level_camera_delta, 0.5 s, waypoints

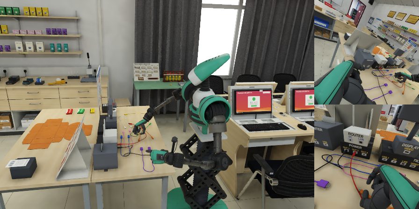R -120 888 1648, 4 89 -45, -100 1 -6, 7, tips 17 31 107, 18 63 108, 7 43 74, -10 40 66, -22 39 59. L 21 717 1143, -1 40 91, 100 -1 1, 72, tips 15 12 123, 15 -106 124, 6 -44 74, -10 -40 67, -21 -39 60. Base. Camera 934, 1 35 94, 100 -3 0

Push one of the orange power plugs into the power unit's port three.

R503529506499494500500t500499500i500500500m500500500r500500499l500500499 L500500500t500500500i500500500m500500500r500500500l501500499 B500500500
